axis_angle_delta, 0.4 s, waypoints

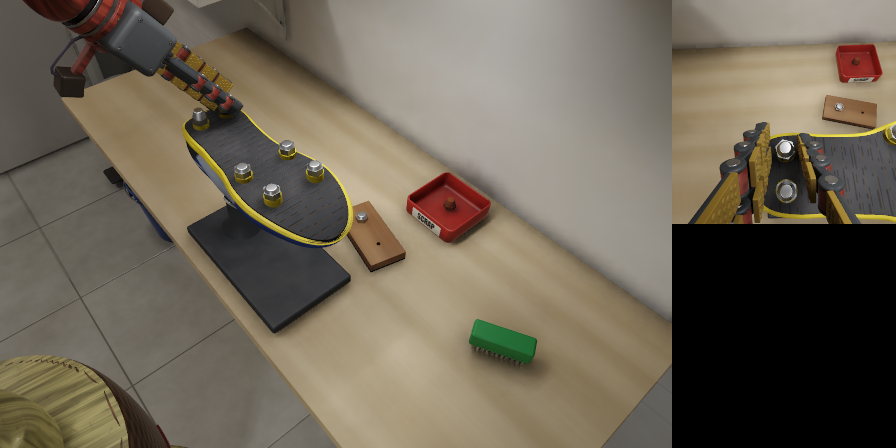R 463 148 244, 58 4 -81, 7 -100 0, 27. Camera 255 -394 632, 39 54 -75, 81 -59 -1

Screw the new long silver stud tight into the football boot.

position: 0.0 -0.1 0.0; rotation: 0.00 0.01 1.00 6.8; gripper: 1.3
